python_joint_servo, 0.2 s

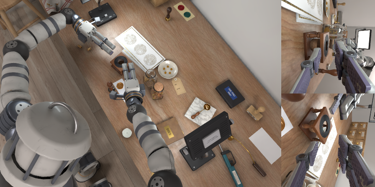R joints 134 -2 59 93 5 14 26, 457 238 846, 33 83 -44, 20 39 90, 38. L joints 62 75 133 64 163 83 -11, 443 381 823, 34 -92 -19, 7 -18 98, 26. Torso joints 365. Camera 291 -118 1707, 17 27 -95, 85 -53 0
right.servo_j([2.346, -0.038, 1.025, 1.617, 0.088, 0.241, 0.458])
right.gripper.move(0.038)
left.servo_j([1.078, 1.316, 2.327, 1.117, 2.851, 1.447, -0.192])
left.gripper.move(0.026)
torso.move(0.365)

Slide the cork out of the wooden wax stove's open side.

right.servo_j([2.341, -0.057, 1.021, 1.584, 0.070, 0.229, 0.442])
left.servo_j([1.045, 1.277, 2.354, 1.076, 2.856, 1.473, -0.221])
